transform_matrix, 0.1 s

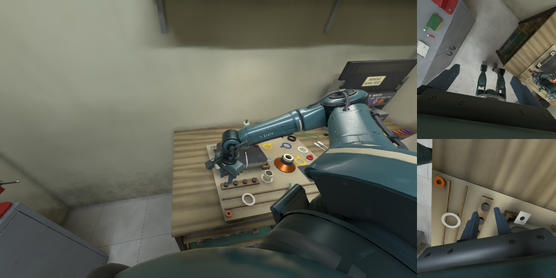R 355 -318 75, 0 -1 -100, 99 13 0, 33. L 500 182 564, 0 0 -100, 0 -100 0, 110. Base. Head -34 39. Camera 100 -49 580, 64 -44 -62, -57 -82 0
right matrix: -0.129 0.992 0.004 0.355 0.992 0.129 -0.005 -0.318 -0.006 0.004 -1.000 0.075; gripper: 0.033
left matrix: 1.000 0.002 0.001 0.500 0.002 -1.000 -0.001 0.182 0.001 0.001 -1.000 0.564; gripper: 0.110
base: 0.000 0.000 0.000
head: -0.602 0.674

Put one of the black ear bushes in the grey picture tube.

right matrix: -0.094 0.995 0.011 0.357 0.995 0.094 -0.011 -0.321 -0.012 0.010 -1.000 0.064
left matrix: 1.000 0.001 0.001 0.500 0.001 -1.000 -0.001 0.181 0.001 0.001 -1.000 0.564
head: -0.601 0.674
